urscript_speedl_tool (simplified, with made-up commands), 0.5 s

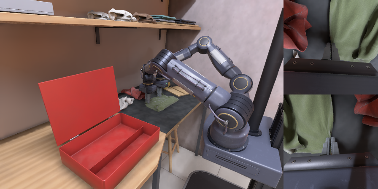R 145 458 1120, 2 100 -2, -80 3 61, 3. L 51 458 999, 2 100 -2, 79 -2 -61, 2. Base. Camera 471, 1 38 93, 100 -2 0

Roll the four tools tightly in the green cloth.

right: speedl(in_tool([0.000, -0.008, 0.000, 0.01, 0.00, 0.00]), a=5)
right: rq_move(255)
left: speedl(in_tool([0.000, 0.007, 0.000, 0.00, 0.00, 0.00]), a=5)
left: rq_move(246)
set_base([0.000, 0.000, 0.000])
